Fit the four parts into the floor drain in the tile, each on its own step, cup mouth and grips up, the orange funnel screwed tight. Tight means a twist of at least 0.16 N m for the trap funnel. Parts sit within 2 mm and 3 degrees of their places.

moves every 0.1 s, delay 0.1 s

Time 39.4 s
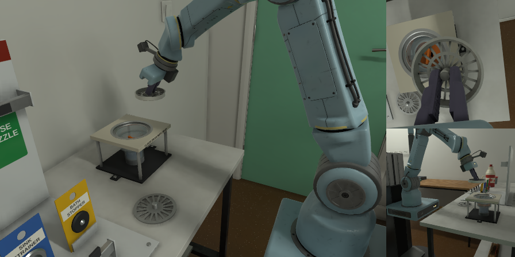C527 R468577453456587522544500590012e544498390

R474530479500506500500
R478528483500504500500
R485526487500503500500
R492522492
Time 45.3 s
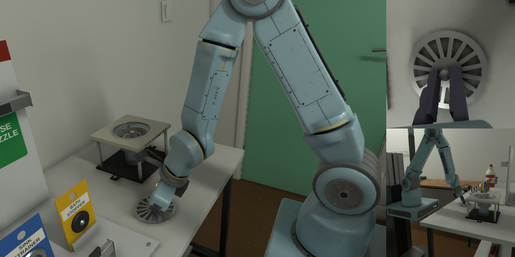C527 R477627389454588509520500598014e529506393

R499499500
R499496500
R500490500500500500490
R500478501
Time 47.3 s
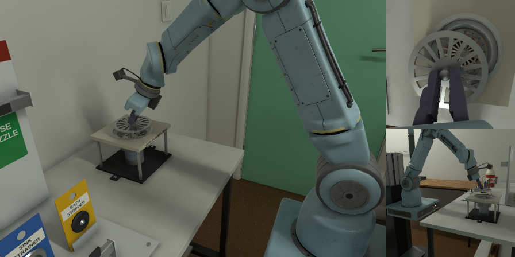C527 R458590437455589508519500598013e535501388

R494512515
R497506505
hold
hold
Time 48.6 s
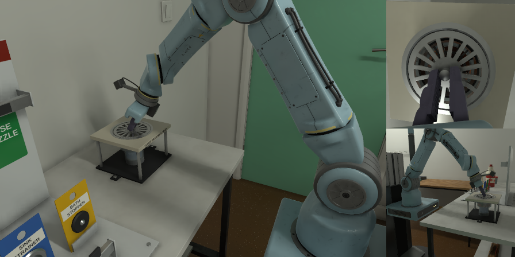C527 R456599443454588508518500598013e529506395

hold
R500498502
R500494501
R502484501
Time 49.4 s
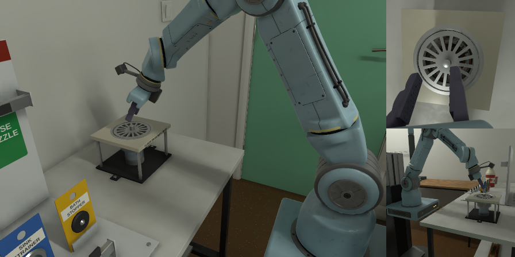C527 R459586443454588508518500598040e534503392

R511470498
R509477499
R507482499
R504490499
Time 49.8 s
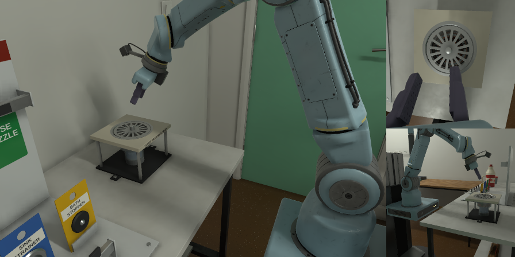C527 R463574442454588508518500598040e541498387

R501497500
hold
hold
hold
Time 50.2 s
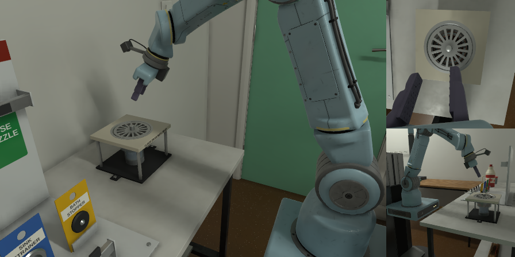C527 R464572442454588508518500598040e543497386

hold
hold
hold
hold
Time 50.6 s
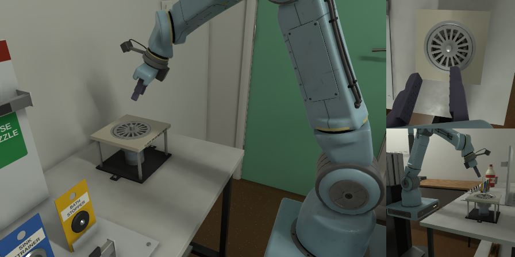C527 R464572442454588508518500598040e543497386

done
